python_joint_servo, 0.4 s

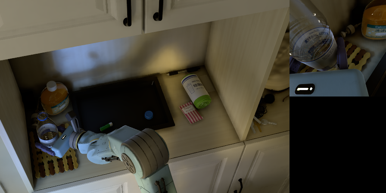R joints -17 26 6 121 134 61 -3, 582 292 90, 69 71 -13, 71 -70 0, 72. Torso joints 539. Base. Camera -236 205 1265, 59 -16 -79, -26 -97 1
arm.servo_j([-0.300, 0.451, 0.100, 2.118, 2.345, 1.058, -0.049])
arm.gripper.move(0.072)
torso.move(0.539)
base.move(0.000, 0.000, 0.000)

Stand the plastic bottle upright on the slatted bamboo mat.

arm.servo_j([-0.268, 0.388, 0.096, 2.194, 2.300, 1.085, -0.038])
